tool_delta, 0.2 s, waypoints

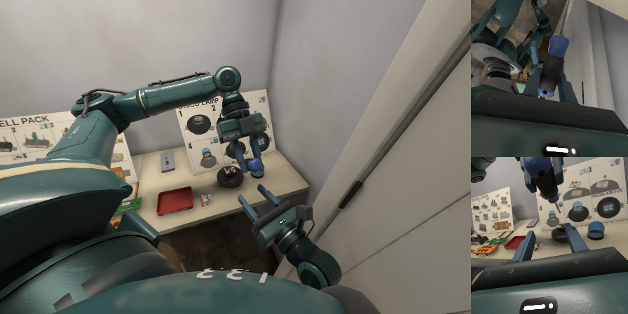R 45 356 263, -54 0 84, 84 0 54, 56. L 40 272 291, 28 79 -55, 91 -3 42, 33. Base. Head 33 40. Camera 495, 0 64 77, 100 0 0

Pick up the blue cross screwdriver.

R500500500500500500500 L481496527492472486467 B499500500
